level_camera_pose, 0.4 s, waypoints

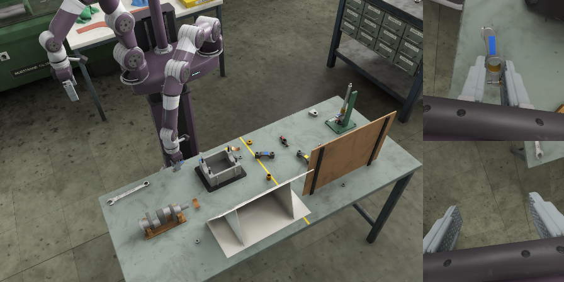R -627 863 1118, 0 100 1, 33 1 -94, 94. L -265 1306 1055, 0 100 -1, 57 -1 -82, 25. Base. Camera 1364, -5 73 68, 100 7 0
R343716529500600501533501406094 L434827514500600499557499418025 B500500500

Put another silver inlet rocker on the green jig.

R343716530500600500533500406094 L461809528500600500589500454000
